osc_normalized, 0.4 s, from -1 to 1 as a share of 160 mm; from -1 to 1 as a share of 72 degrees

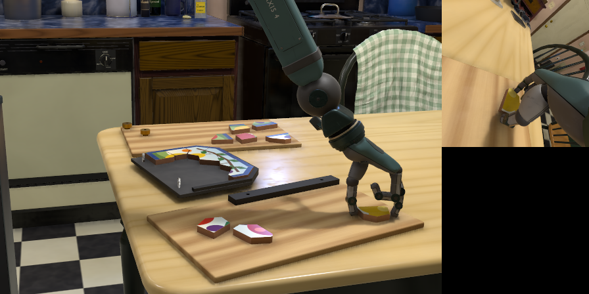R 701 -114 771, -1 -10 -100, 100 -6 0, 38, tips 15 10 124, 15 83 125, 6 43 74. Base. Camera 409 -1138 1198, 1 96 -29, 100 0 2

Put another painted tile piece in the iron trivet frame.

[0.000, 0.000, 0.000, 0.000, 0.000, 0.000, 0.34, 0.006, -0.006, 0.000, 0.000, 0.000, 0.001, 0.000, 0.000, 0.000, 0.000, 0.000, 0.000]
